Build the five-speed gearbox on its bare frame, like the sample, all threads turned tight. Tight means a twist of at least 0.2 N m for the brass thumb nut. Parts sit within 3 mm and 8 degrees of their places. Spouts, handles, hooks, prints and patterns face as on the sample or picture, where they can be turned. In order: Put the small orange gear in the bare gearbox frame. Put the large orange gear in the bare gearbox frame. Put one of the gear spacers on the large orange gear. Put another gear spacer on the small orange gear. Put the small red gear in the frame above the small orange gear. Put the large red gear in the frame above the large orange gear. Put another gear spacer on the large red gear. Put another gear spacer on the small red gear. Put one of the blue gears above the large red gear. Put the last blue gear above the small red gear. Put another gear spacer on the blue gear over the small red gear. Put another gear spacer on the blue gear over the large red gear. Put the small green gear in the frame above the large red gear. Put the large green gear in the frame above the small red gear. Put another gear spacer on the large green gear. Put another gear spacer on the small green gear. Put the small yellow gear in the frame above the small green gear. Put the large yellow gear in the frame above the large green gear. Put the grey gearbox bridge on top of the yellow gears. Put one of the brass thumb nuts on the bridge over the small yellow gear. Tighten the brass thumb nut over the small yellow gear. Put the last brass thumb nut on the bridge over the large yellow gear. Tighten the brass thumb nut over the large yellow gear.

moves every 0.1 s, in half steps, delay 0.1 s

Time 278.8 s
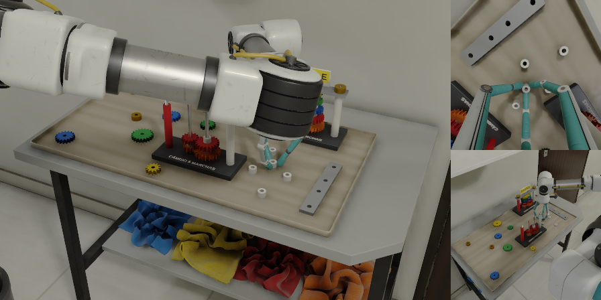C533 R526677512500600500400500506015t500487700i512507700m488507700e516588421

Rt500511496
R496490499
R496478499
R496452501t500509497
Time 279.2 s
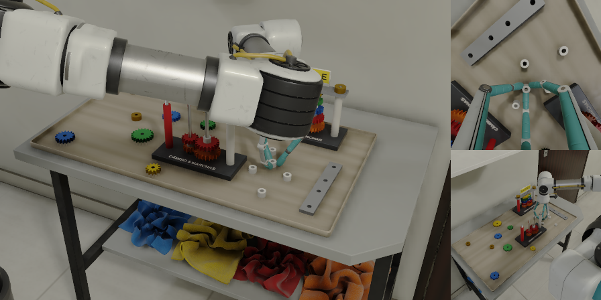C533 R526677512500600500400500506013t500488699i511507699m488507699e516588421

R490424503500498500500i486492494
R479396506e506464500
R461380508
R446374511500498500500
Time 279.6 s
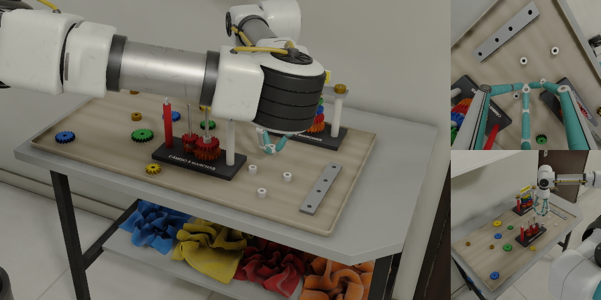C533 R525665512500600500400500506013t500488699i511507699m488507699e517585421

R433376511500496500500
R420382513
R411388514
R397400516498496499500
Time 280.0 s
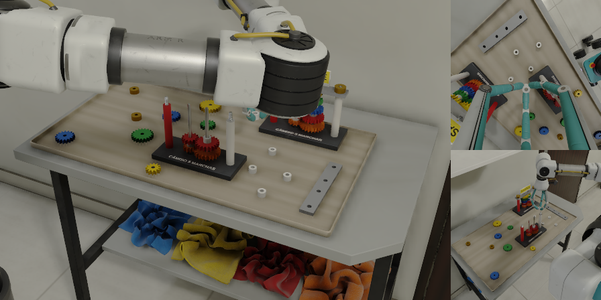C533 R514646514500600501400500504013t500488699i511507699m488507699e518579422

R387412516e502476539
R378434517e500478549
R371462517499498502500
R382494517499498502500
